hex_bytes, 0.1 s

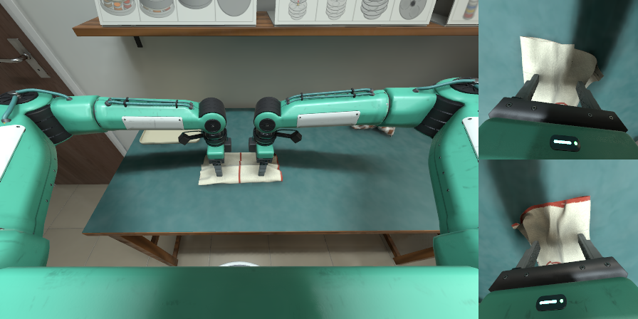R 75 474 379, 0 100 3, 2 3 -100, 79. L -69 474 377, 1 100 4, -3 -4 100, 78. Base. Head 0 50. Camera 1284, 0 77 64, 100 0 0

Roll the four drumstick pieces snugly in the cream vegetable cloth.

8037F97D37EE8008034618008057D880080080046A800800800800800
